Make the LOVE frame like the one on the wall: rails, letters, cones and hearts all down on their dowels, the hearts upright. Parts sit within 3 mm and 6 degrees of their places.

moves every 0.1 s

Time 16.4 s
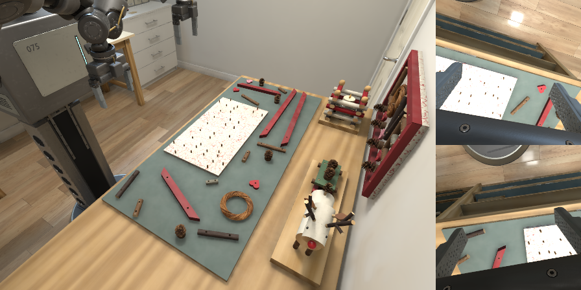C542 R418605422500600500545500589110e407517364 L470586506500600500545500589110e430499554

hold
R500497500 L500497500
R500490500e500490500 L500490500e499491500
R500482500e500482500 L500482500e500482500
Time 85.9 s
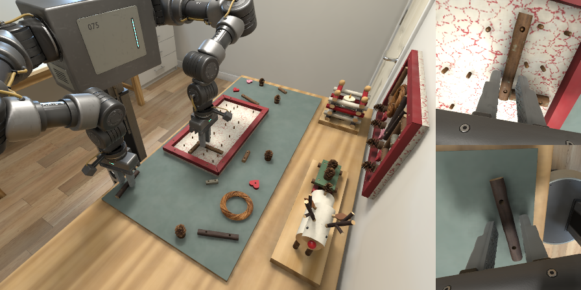C542 R427655373500600500406500534029e401558326 L489648416500600500448500415020e518552461

R500503501 L516471518500502500500
L527482531500504501500
L539492543500506501500
L547497552500507500500e527492558
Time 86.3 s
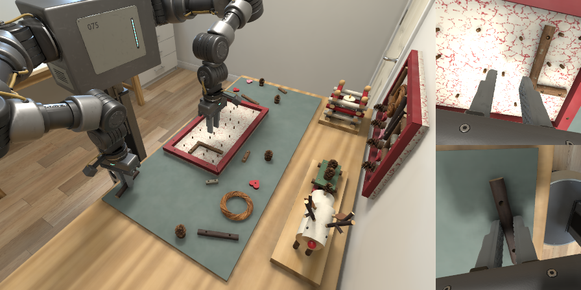C542 R427656373499600499406500534014e402559326 L499639426499600500443499418029e526545475

L549501556500507500500e525493564
R500499500 L549500556500508500500
R499495500 L549500556501508500500
R500488500 L549500556501508500500
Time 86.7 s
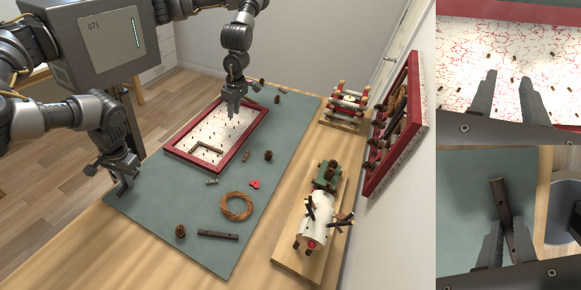C542 R427655373499600499406500534014e402558326 L518639449499600500435499424029e535543501

R502475502500498500500 L550500557500508500500
R507465505500496500500e504468504 L549500556500508500500e501498559
R518465512500492500500e517467512 L549500556500508499500
R530472520500487500500e530473518 L550499556500508499500
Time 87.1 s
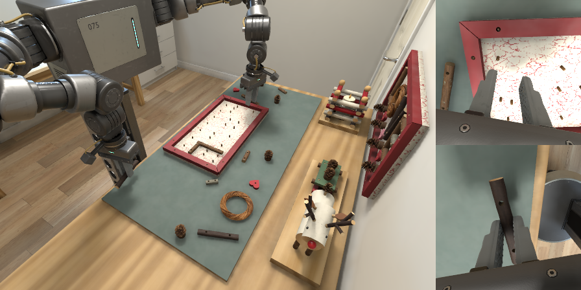C542 R430643375500600499404500529014e404548328 L539639472499600500427499432029e536543526

R542485528500482501500e544485526 L550500556500508500500
R550495533500478501500e550494531 L551501555501508500500
R553500536501476500500e550500536 L550501555501508499500
R553500537501476499500e546500538 L549500554500508499500e494510528
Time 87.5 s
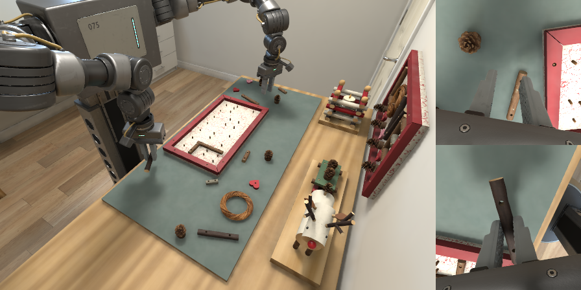C542 R449639388499600499400499500014e423544341 L559640495499600500420499440029e533544543

R554500537500476499500 L548499555500508499500
R554500537500475499500 L547499555500507500500
R555499537500475499500 L543499548501507499500
R554500536500476499500 L535500538501506499500e502510498
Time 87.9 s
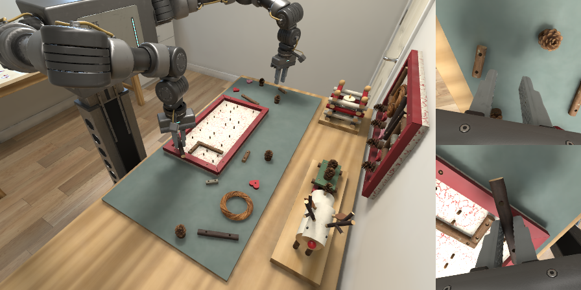C542 R468639401499600499405499470014e440544358 L576639514499600499415499448029e531547549

R554500536500476499500 L523500524e502508497
R552500535500477499500 L511500512500502500500
R546500531500479499500 L504499504
R537502525500483499500
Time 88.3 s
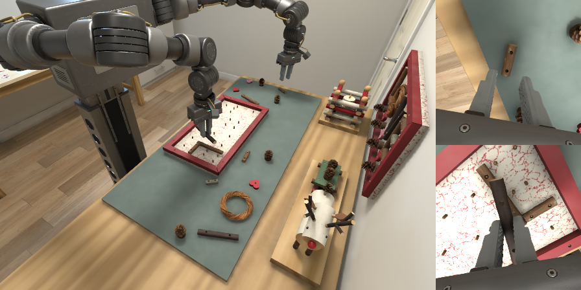C542 R492639418500600499422499438014e452545379 L584640523499600500412499452029e532549548

R524510515500489499500
R513519507500494500500e507511517
R504521502e504512508
R501517500
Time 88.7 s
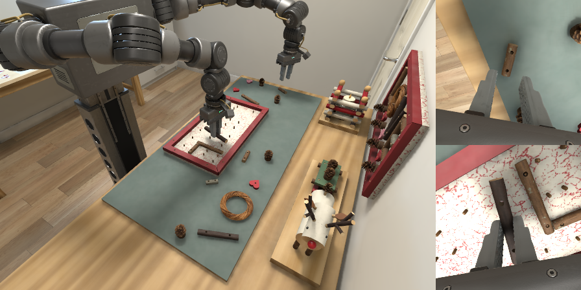C542 R499645422499600500429499429014e456549388 L584640523500600500412500452029e532549548

R499509499
hold
hold
R500500500
hold
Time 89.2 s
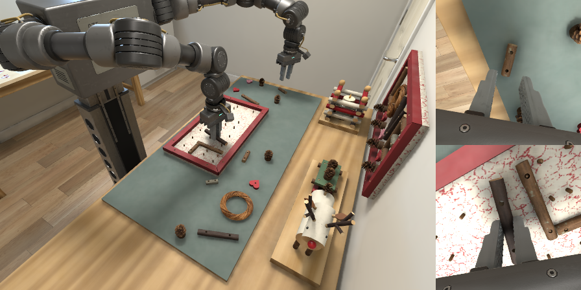C542 R499648422500600499429499430014e456550388 L584639523500600500412500452029e532549548

hold
R499501500
R499503500501500499500
R499504499
R500504499
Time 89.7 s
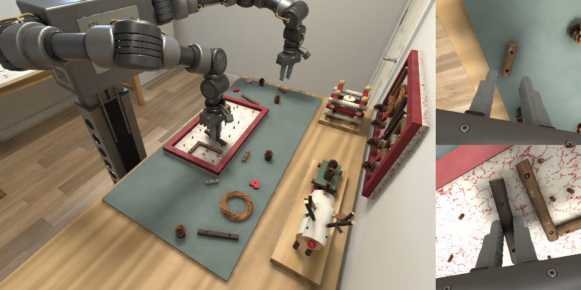C542 R498649422500600500429500430014e456551387 L584640523500600500412500452029e532549548

R500505500
R500505500
R500505500
R500505500
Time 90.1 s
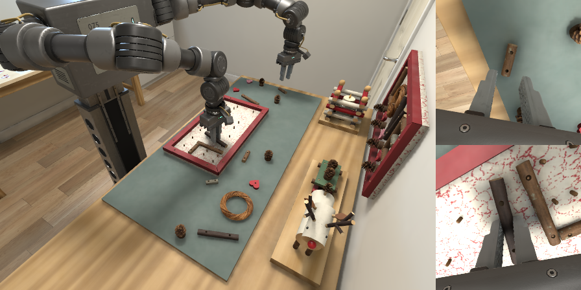C542 R499651422501600500429500430014e456553387 L584640523500600500412500452029e532549548

R499505500
R500505500
R500504500
hold
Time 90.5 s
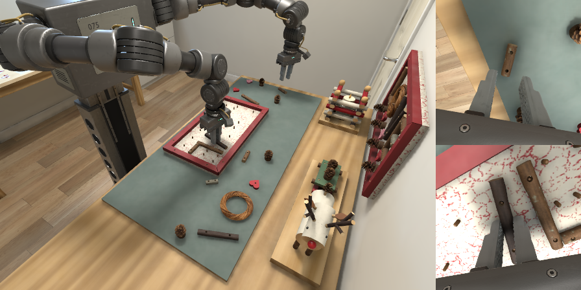C542 R499653422501600500429500430014e456554387 L584639523500600500412500452029e532549548

hold
R500500500
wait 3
R500500500500500500510 L500507499
R500501500500500500506 L500515498
L500525498
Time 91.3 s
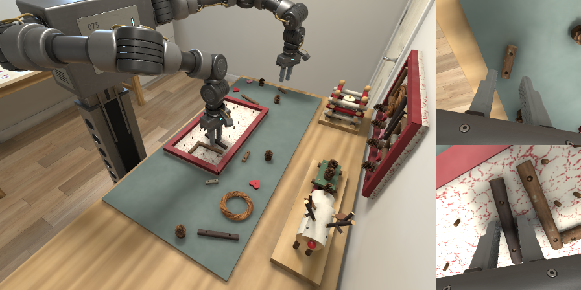C542 R498653422500600500429500430024e456554388 L584642523500600500412500452029e532551547

R500499500 L501530499e503521496
R499494500 L500529499500500499500
R499487499 L500524500
R499475496500499500500 L499515500
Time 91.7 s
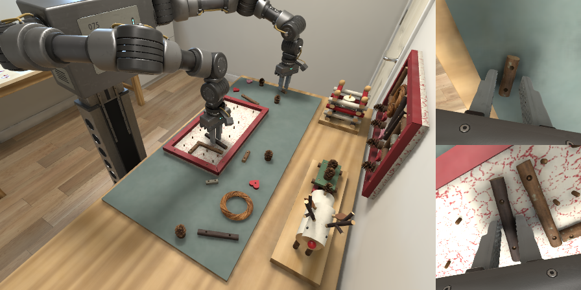C542 R499651422500600500429500430020e456553387 L584654523500600500412500452029e533558546

R499468491500495500509 L499508500500500500471
R499472478500487500500
R498482464500479500500
R497492449500471500500
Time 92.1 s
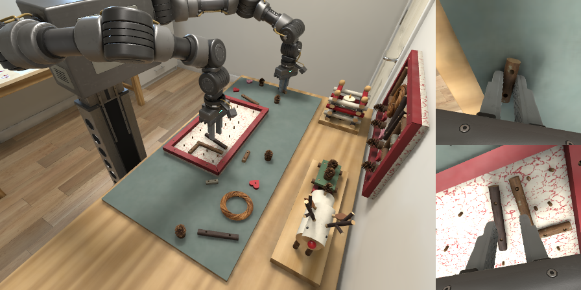C542 R498640414501600500441500419029e453544381 L584656523500600500412500452014e533560545

R496497439500465500500
R496500433500462500500
R496500435500463501500 L500499500
R497500444500467500500 L500495500
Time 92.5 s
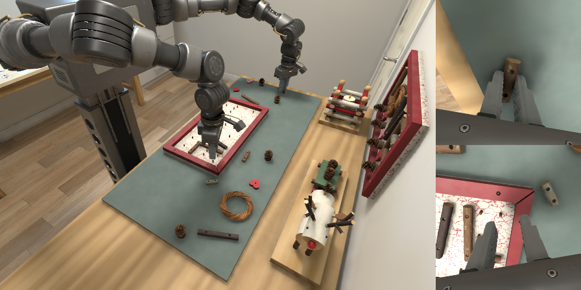C542 R497640388500600500488500401029e446539368 L584656523500600500412500452014e533560546

R498499454500473500500e487500479 L500488500
R498500470500482500500e491507483 L497475498500501500500
R498500484500490500500e495508489 L492465494500503500500
R499500495 L480465486500509500500
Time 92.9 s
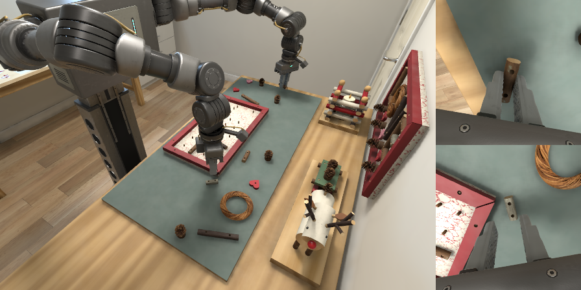C542 R496640375500600501516501401029e442540362 L583647522500600500411500454014e532555548

L466472478500515500500
L454485468500521500500
R500500500 L445494461500524501500
L441499458500526501500
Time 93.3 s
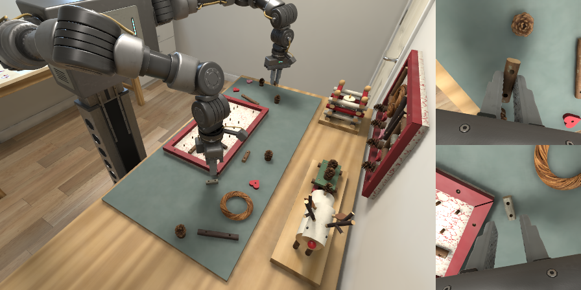C542 R496639375500600500516500401029e442540361 L566639510501600500402501478014e530550554

R500500499 L439500456500527501500e503494491
L438501456500528501500e506492482
L438501456500527501500
L438500456500527501500
